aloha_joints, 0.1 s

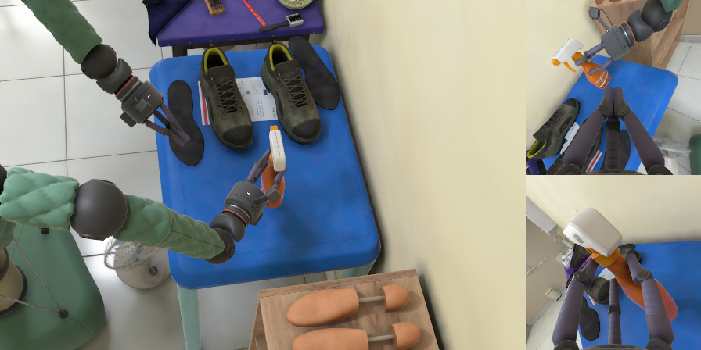R joints 35 55 26 60 102 63 27, 724 -330 895, 86 51 -6, 51 -86 -10, 48. L joints -20 35 44 80 125 30 12, 561 -212 957, 40 -79 -47, -89 -45 0, 2. Torso joints 258. Camera 255 -935 2207, 29 39 -87, 86 -50 6
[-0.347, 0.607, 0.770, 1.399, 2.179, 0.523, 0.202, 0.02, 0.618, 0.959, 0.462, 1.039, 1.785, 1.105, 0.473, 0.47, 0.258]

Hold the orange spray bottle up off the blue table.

[-0.347, 0.606, 0.771, 1.399, 2.181, 0.522, 0.200, 0.00, 0.690, 0.836, 0.547, 1.177, 1.763, 1.176, 0.375, 0.36, 0.258]
